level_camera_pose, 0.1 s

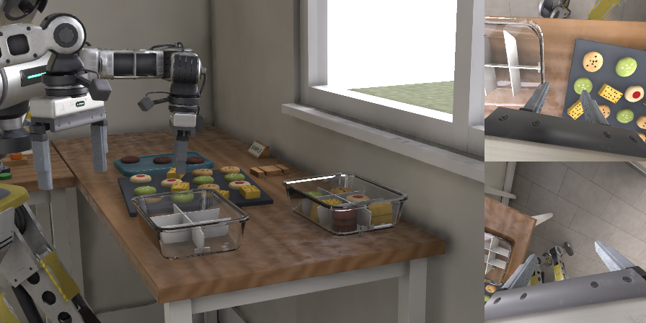R -264 268 1116, 1 100 0, -50 0 -86, 110. L -148 375 1605, -11 99 -4, -17 2 99, 60. Base. Camera 1268, -1 22 97, 100 3 0
R434567529501600500450500414110 L463594651489599496483502599060 B500500500

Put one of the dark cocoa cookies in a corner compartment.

L463594665493600498490501600060
